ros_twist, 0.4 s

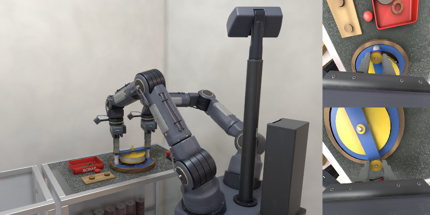R 501 16 92, 0 0 -100, 87 -49 0, 28. L 541 180 92, 0 0 -100, 87 -49 0, 28. Base. Camera -463 922 516, 68 -71 -18, -72 -70 1

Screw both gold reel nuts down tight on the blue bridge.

right_twist: {linear: {x: -0.001, y: 0.001, z: -0.001}, angular: {x: 0.00, y: 0.00, z: -2.22}}
right_gripper: {position: 0.000}
left_twist: {linear: {x: 0.003, y: 0.000, z: 0.000}, angular: {x: 0.00, y: 0.00, z: -2.23}}
left_gripper: {position: 0.000}
cmd_vel: {linear: {x: 0.000, y: 0.000}, angular: {z: 0.000}}
